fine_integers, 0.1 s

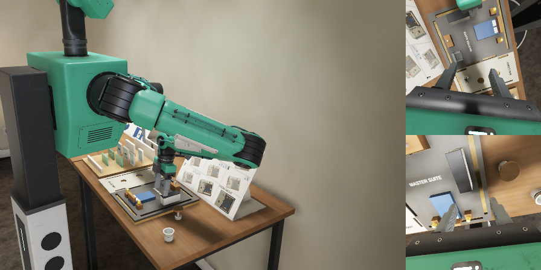R 304 -116 101, -15 4 -99, -18 -98 -1, 64. L 381 47 249, -14 -18 -97, -81 58 1, 64. Base. Camera -410 -1091 757, 65 68 -33, 73 -68 3
30375,-11650,10067,-30908,2861,2352,6359,38054,4669,24870,13401,-26032,1378,6359,0,0,0

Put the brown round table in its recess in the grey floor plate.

27943,-16046,10186,-30622,4464,2742,6359,36874,259,22354,13179,-25736,1741,6359,-2,4,5
